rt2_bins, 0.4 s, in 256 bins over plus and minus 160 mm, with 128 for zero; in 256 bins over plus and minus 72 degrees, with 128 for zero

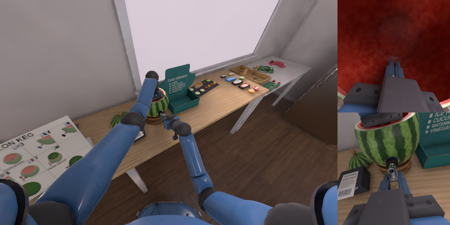R 612 31 141, 75 46 -48, 52 -86 -2, 24. L 718 96 155, -6 -3 -100, 52 -86 0, 5. Base. Camera 112 1 713, 70 0 -72, 0 -100 0

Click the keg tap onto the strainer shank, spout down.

0 134 132 129 128 128 128 224 125 126 128 128 128 128 235 128 128 128
